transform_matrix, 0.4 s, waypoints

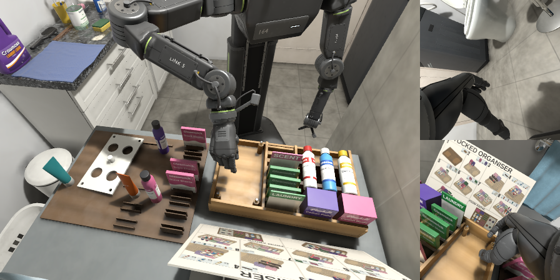R 545 -295 923, 12 22 -97, 90 -43 2, 17, tips 12 19 104, 13 60 105, 5 37 62, -8 34 56, -17 33 50. L 83 318 392, -47 -15 -87, 25 -97 3, 81, tips 13 10 103, 18 -89 104, 3 -90 105, -11 -90 102, -24 -88 86. Base. Camera 853 -417 1428, -62 12 -78, 24 97 -4
right matrix: 0.412 0.903 0.124 0.545 0.875 -0.430 0.221 -0.295 0.253 0.018 -0.967 0.923; gripper: 0.017; thumb: 0.012 0.019 0.104; index: 0.013 0.060 0.105; middle: 0.005 0.037 0.062; ring: -0.008 0.034 0.056; little: -0.017 0.033 0.050
left matrix: 0.848 0.247 -0.469 0.083 0.201 -0.969 -0.147 0.318 -0.490 0.031 -0.871 0.392; gripper: 0.081; thumb: 0.013 0.010 0.103; index: 0.018 -0.089 0.104; middle: 0.003 -0.090 0.105; ring: -0.011 -0.090 0.102; little: -0.024 -0.088 0.086
base: 0.000 0.000 0.000

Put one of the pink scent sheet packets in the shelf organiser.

right matrix: 0.388 0.902 0.188 0.479 0.857 -0.428 0.287 -0.419 0.340 0.050 -0.939 0.918; thumb: 0.013 0.019 0.104
left matrix: 0.848 0.247 -0.469 0.083 0.201 -0.969 -0.147 0.318 -0.490 0.030 -0.871 0.392
